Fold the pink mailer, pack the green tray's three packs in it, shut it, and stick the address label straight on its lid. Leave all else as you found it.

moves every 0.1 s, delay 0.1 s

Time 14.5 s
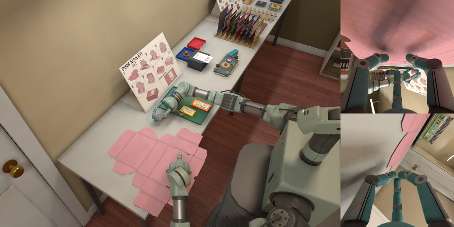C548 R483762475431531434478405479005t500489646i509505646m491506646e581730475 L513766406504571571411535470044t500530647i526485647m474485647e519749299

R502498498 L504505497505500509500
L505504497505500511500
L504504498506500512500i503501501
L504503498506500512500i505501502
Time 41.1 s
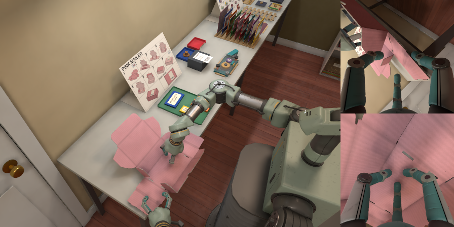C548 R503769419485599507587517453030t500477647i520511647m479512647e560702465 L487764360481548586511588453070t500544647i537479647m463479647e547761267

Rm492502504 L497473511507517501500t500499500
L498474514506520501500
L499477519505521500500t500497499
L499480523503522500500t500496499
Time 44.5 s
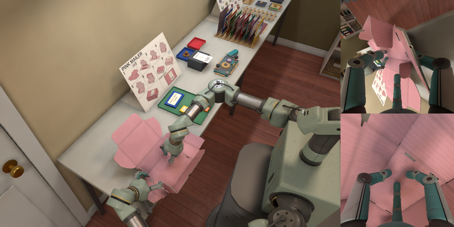C548 R502769419485599508587517454034t500477646i519521647m479512647e560701465 L481754375537571560464571439070t500543646i537479647m463479647e507727290

Ri502497501
Rt500498500i502497500m498501500 Lt500499500i498501500m502501500
Rt500493500i507499500m494503500 L495491489t500490500i491505500m509505500
Ri507497499 L485480473500498500500t500488500i490506500m511506500
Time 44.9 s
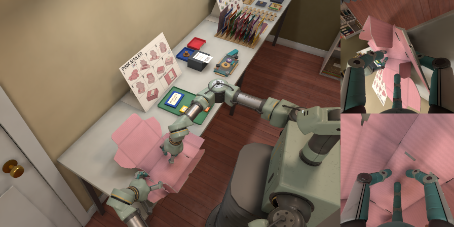C548 R502769419485599508587517454035t500476647i522518648m479512647e560701465 L481754375537571560464571439068t500543646i536479647m464479647e507727290

R502505501i504497499 L479470462499497501500t500488500i489506500m511506500
R504512500500501500500 L480467462498497502500t500488500i489506500m511506500
R505508501500502500500 L485469472494498504500t500495499i493504498m507504498
R505499502500503499500 L491472483490499506500t500499500i499501500m502501500
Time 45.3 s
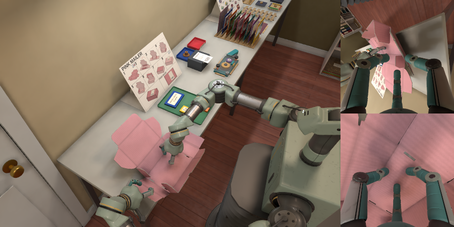C548 R502769419485599508587517453043t500470647i527514646m474513646e560701465 L473744362534572560465569437038t500527647i523487647m477486647e506720284

R505489504499505498500m500503501 L499476498486500508500t500497499i496502498m505503498
R507479505497508498500m500504501 L507480512483501509500t500485494i482510491m518511491
R509474506496512497500m500502500 L517486526481502510500t500497501i498501501m501501501
R512476507495516496500m499500500 L524491538481503511500t500494498i492505497m509505496
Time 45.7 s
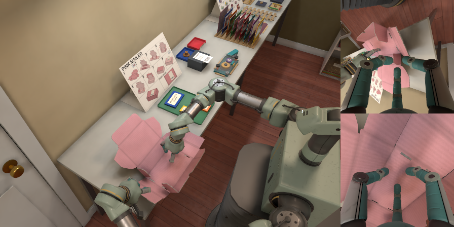C548 R504765420487599507583514447044t500470647i526515647m474515647e560700466 L472737361527584546459554426015t500518643i513493642m488493642e503710284

R512481508494519495500m500499500 L528497547481504512500t500506503i508495504m491495504
R512483509493520495500 L530501552481504512500i506497503
R513485510493520494500 L529507552481503511500t500504502i507496503
R513485510493520494500 L529512550482502511500
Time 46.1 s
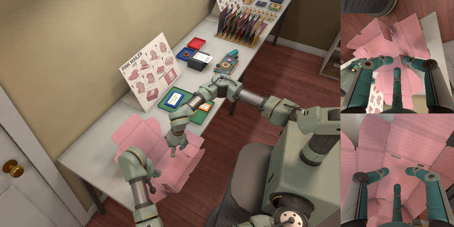C548 R508758423494600501569505428044t500470647i526515647m474515647e563697469 L482737377515596523449528419027t500522646i518490646m482490645e499702299

R514485509493520494500 L527519546483501511500m499499501
R513485509493520494500 L525525541483501511500e506499563
R514486508493519495500 L521533535484501510500e509503557
R513487508493519495500 L518540528487500509500e510505549
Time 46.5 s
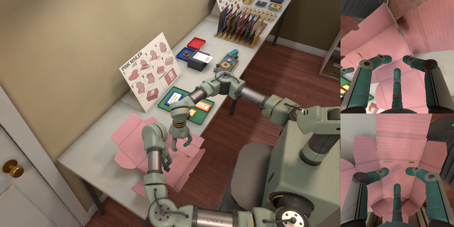C548 R513753426501600493548493413044t500470647i526515647m474515647e567697474 L491744393502600501446502416030t500523646i520489646m480488647e499698321

R513490508492519497500 L512544520490500508500e510511536
R513492507490519498500 L509545512493500505500e509516525
R514497506489518499500 L506541506496500503500e507517517
R514499505488518500500 L503535502498500502500
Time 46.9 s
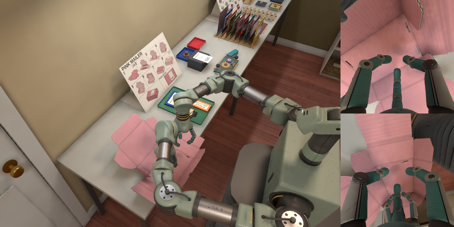C548 R518750429502598481526481405044t500470647i526515647m474515647e573699479 L495761400493599488446486417030t500523646i520489646m480488647e502701336

R514501505488518501500 L502527500499500501500
R514502506487517502500 L501521499
R514502506487517503500 L501514500
R514502507487517502500 L501513498
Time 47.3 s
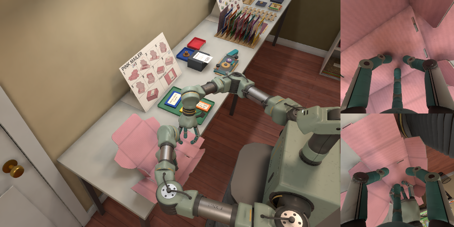C548 R522751431494594466505467406044t500470647i526515647m474515647e584707485 L495770401492599487446484417029t500523646i520490646m481490646e504706339

R513503507487518502500 L500514497
R512503507487518502500 Li500496502m499495502
R513503507487518502500 Li500495503m499494503
R513503507488517502500 Li500494503m499493503
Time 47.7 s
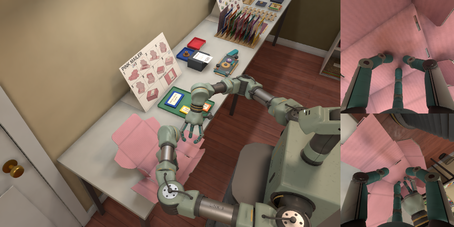C548 R527752434482587454486451414044t500470647i526515647m474515647e597715490 L496770402492599488446485417028t500523646i521493644m481493644e504707339

R514503507488517502500 Li500493504m498492504
R514503507487517502500 Li500492504m498491504
R515503506487517502500 Lm498490504
R516504505488517501500 Li499491504m498490504
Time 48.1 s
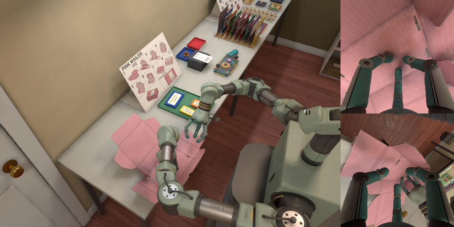C548 R532753436469578446470438428044t500470647i526515647m474515647e611722493 L495770402492599488446485417028t500523646i520492645m481492645e504707339

R520505499490514501500 Li499490504m498489504
R525506491491511501500 Li499490504
R527510479494507501500 Li499489504m497488504
R526513469497504501500 Li499489504m497488504
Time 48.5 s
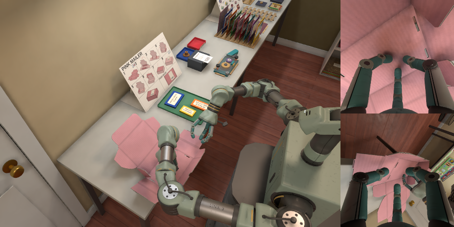C548 R540755435458571443459429442044t500470647i526515647m474515647e626726494 L495770401492599488446485417028t500523646i520491646m481491646e504707339

R517518461499502500500 Li499489504m497488504
R507522457 Li500488504m497487504
R500519466 Li500488504
R498510481 Li500488504m497487504
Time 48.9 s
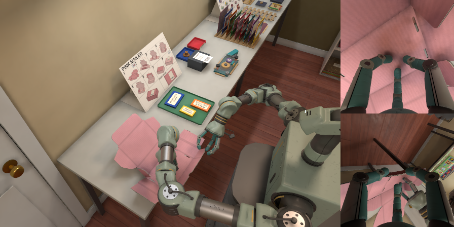C548 R546761423456569443458428445044t500470647i526515647m474515647e630732491 L495769401492599488446485417029t500523646i520490646m480490646e504707339

Li500488504m497487504
R500500499 Li500488504
Li500487504m496486504
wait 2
Lm496486503
Li501486503
R499499501 Lm495485503
hold
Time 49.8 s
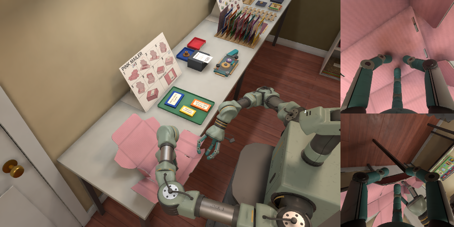C548 R545763418457570443458428445044t500470647i526515647m474515647e628735490 L495769401492599488446485417029t500523646i520490647m481490647e504707339

hold
R499499500 Li501486503
hold
Lm494485503
hold
R496496501 Li501486503
R492491502500499500500
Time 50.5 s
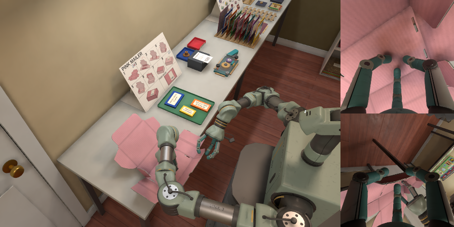C548 R545763419457570443458428445044t500470647i526515647m474515647e628735490 L495769401492599488446485417030t500523646i520489646m481489646e504707339

R485485508 Lm494485503
R478482514 Li501486503
R470483515 Lm493485503
R465486511 Li501486503
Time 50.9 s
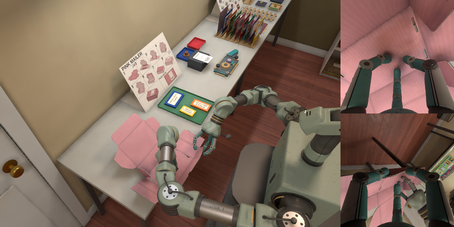C548 R539758422457570442458428444044t500470647i526515647m474515647e624733490 L495769401492599488446485417030t500523646i520489646m481489646e504707339

R465488499500499500500
R468488486500498500500 Lm493486504
R478490473500495500500
R488493464500490500500 Li501485504
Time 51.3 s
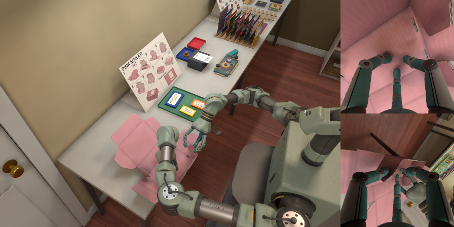C548 R527754421458569441459428444045t500469647i526515647m474515647e612733488 L495769401492599488446485417030t500523646i520489646m480488646e504707338

R498499460500486501500
R505506460500484500500t500502500 Lm493486505
R508511467500486500500
R508513475500489500500
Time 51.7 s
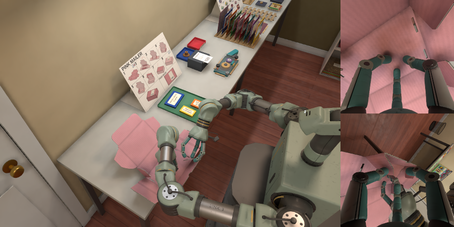C548 R526753409467569436468428438045t500469647i526515647m474515647e601735484 L495769401492599488446485417030t500523646i520488646m480488646e504707338

R505510485500493500500 Lm492487505
R503506492500496500500
R500500499499500500500
R498496505499503500500
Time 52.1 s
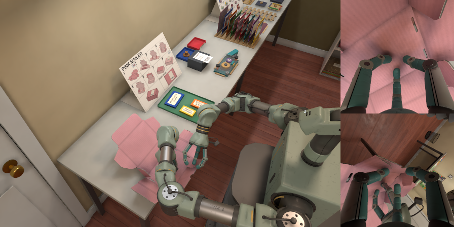C548 R529757402474570433475428435043t500471647i526515647m474515647e598737481 L495769401492599488446485417030t500523646i520488647m481488647e504707338

R495491516500507500500 Lm491487504
R492486526500512500500t500499500
R491487535500515500500
R494492540500516500500
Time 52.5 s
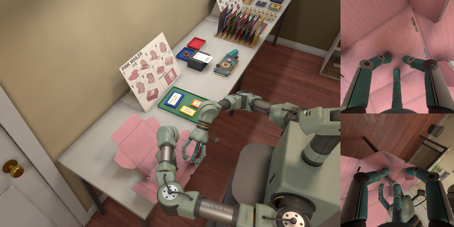C548 R527754408467569436469428438043t500471647i526515647m474515647e600735483 L495769401492599488446486417030t500523646i520488647m481488647e504707338

R498495542499515499500 Lm490488504
R502495542498513497500
R504497539496512494500
R503501535493513490500
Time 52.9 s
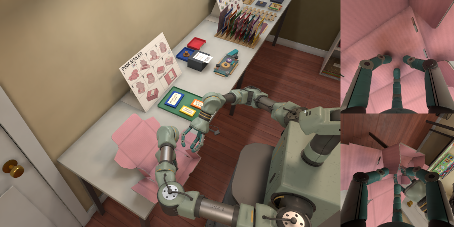C548 R526752421458569441458428445044t500470647i526515647m474515647e609733488 L495769401492599488446485417030t500523646i520489647m481488646e504707338

R502505532491514488500
R500506532490515487500 Li502485503
R499507531490515487500
R497507531490515487500 Lm490488504
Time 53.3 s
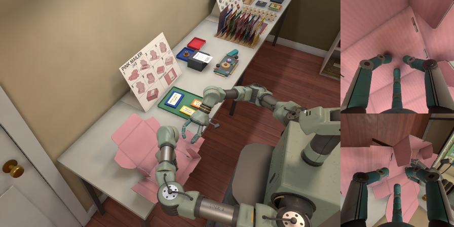C548 R527753435457569441438431463044t500470647i526515647m474515647e616731490 L495769401492599488446485417030t500523646i520489646m481488646e504707338

R492508529491515486500
R486508527491515486500 Li502485504m489489505
R479508524490515486500
R476509523490515487500
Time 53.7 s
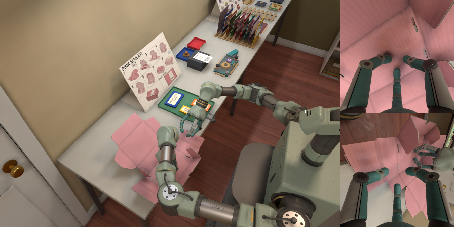C548 R524756446458569441422440485044t500470647i526515647m474515647e617731490 L495769401492599488446485417030t500523646i520489646m481488646e504707338

R473511520490515487500
R472514516491515487500
R472517508491515487500
R472518501492513488500 Li503484503
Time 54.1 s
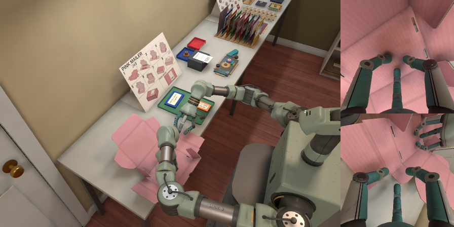C548 R514761453458568440412453508044t500470647i526515647m474515647e609732488 L495769401492599488446485417030t500523646i519489647m480488646e504707338

R474515491494510491500
R477510483497506495500
R488501480 Lm488489505
R500492484
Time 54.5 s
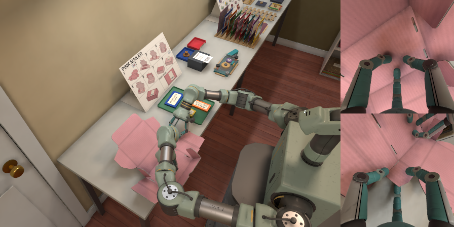C548 R505766450459568440409464521044t500470647i526515647m474515647e600735483 L495769401492599488446485417030t500523646i520489646m481488646e504707338

R513484486 Li503484504
R522481484501500502500
R520485486
R512491491
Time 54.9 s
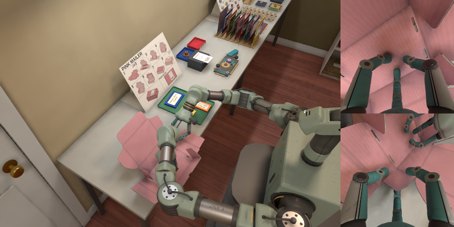C548 R510761444458568441410462521045t500470647i526515647m473516647e602735484 L495769401492599488446485417030t500523646i520489646m481488646e504707338

Lm487489505
Rm502499499
Rm503499499
Li504484504
R503497490501499502500
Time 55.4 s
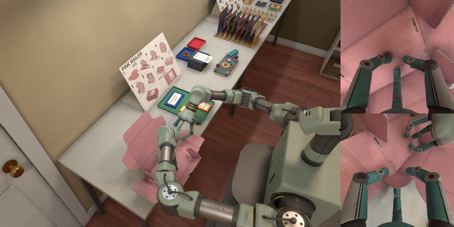C548 R512759442457568440410462521045t500470647i526515647m473516647e605735485 L495769401492599488446485417030t500523646i520489647m481488646e504707338

R508494478504497505500e502520488
R504491469506497507500m503499499e495532477
R493491467506498508500m503499499e484534469 Li504483503
R478494471505501506500e474525469
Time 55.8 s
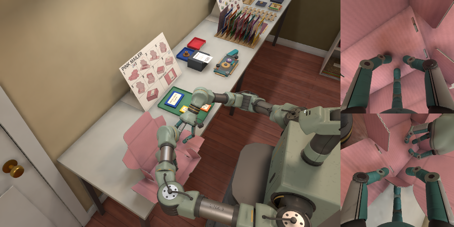C548 R514758438456568441411458518045t500470647i526515647m473516647e605740482 L495769401492599488446485417030t500523646i520489646m480488646e504707338

R468499476504503504500m504499499e468518469 Lm486490505
R463506483502505502500e468514471
R464512488501506501500m502500500e473512473 Li504483504
R471515493500505500500m501501501e481509478
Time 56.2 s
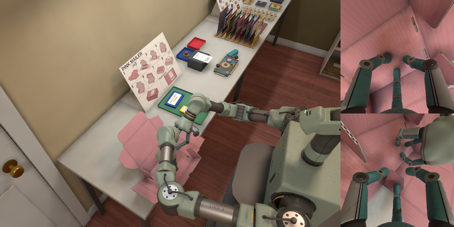C548 R504757427450568447415450517042t500470647i526515647m476513646e595748470 L495769401492599488446485417030t500523646i520489646m481488646e504707338

R480513496500504500500m500502501
R489509499m499502501
Li505483504
R503498501m498502501 Lm485490505
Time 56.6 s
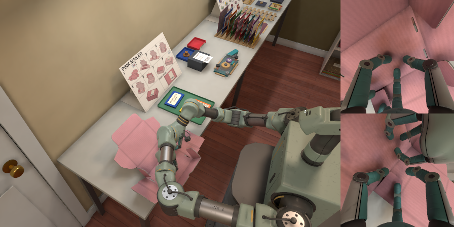C548 R496761425447568449416450521042t500470647i526515647m477514646e589751464 L495769401492599488446486417030t500523646i520489646m481488646e504706338

R510491502500498500500m497502501
R521486505500496500500
R529484508500494500500m497501500
R535487512499494499500m497500500
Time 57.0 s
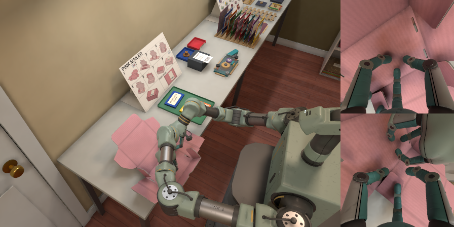C548 R499759426448568449416450519043t500470647i526515647m475516647e591750466 L495769401492599488446486417030t500523646i520489646m481488646e504706338

R536493516499494499500m499499500
R531497518501492500500 Lm485491505
R523499517504489502500
R515498516507486504500 Lm484491505
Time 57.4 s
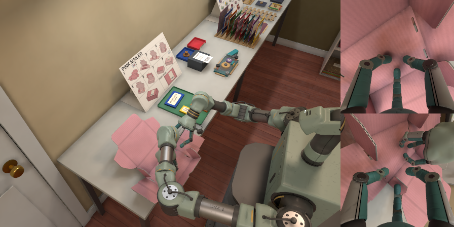C548 R511756431452568445414450513044t500470647i526515647m473515647e601748473 L495769401492599488446486417030t500523646i520489646m480488646e504707338

R511498515509484506500
R509497514511482507500
R508497514511482508500 Li506482504
R508496514511482508500
